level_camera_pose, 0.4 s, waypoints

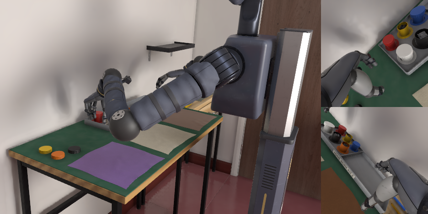R 62 419 1585, -29 96 2, -95 -29 7, 96, tips 15 -12 123, 21 106 124, 4 106 125, -13 107 122, -28 104 102. L -238 458 1220, 1 100 0, 76 0 -65, 58, tips 15 -10 125, 24 -83 126, 7 -84 125, -10 -40 66, -21 -39 59. Base. Camera 541, 2 31 95, 100 -5 0
R516605646471596502405471507096t500500500i500500500m500500500r500500500l500500500 L440615555501600500576500435058t500500500i500500500m500500500r500500500l500500500 B500500500

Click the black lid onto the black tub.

L427620522501600501578500438059i500499500l501500499
